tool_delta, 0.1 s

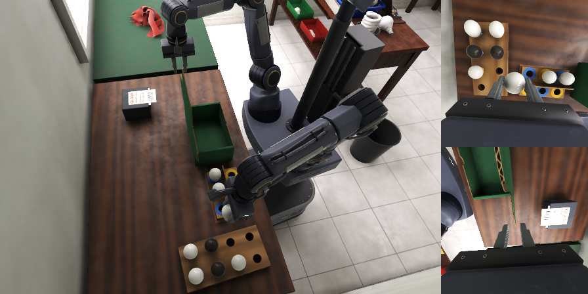R -118 704 821, 1 100 0, -98 1 -21, 25. L 65 788 297, -20 98 -5, -23 0 97, 44. Camera 944, 4 83 56, 100 -5 0

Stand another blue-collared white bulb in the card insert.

R500500500 L498548510500500499498
